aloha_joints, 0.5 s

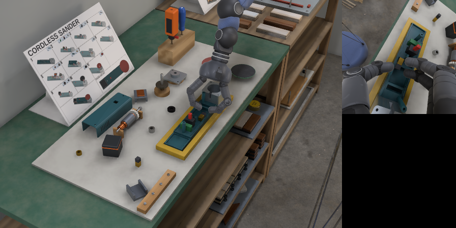R joints 63 61 -99 118 -34 -14 126, 589 -182 68, 18 51 -84, 97 3 23, 23, tips 0 -23 159, 15 22 160, -15 22 160. Torso joints 927. Base. Camera 438 1167 1158, 15 -76 -63, -98 -19 0
[1.097, 1.067, -1.736, 2.068, -0.585, -0.237, 2.190, 0.15, 0.000, -0.023, 0.159, 0.015, 0.022, 0.160, -0.015, 0.022, 0.160, 0.927, 0.000, 0.000, 0.000]

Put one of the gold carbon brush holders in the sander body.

[1.094, 1.048, -1.756, 2.051, -0.561, -0.247, 2.192, 0.15, 0.000, -0.024, 0.159, 0.015, 0.022, 0.160, -0.015, 0.022, 0.160, 0.928, 0.000, 0.000, 0.000]
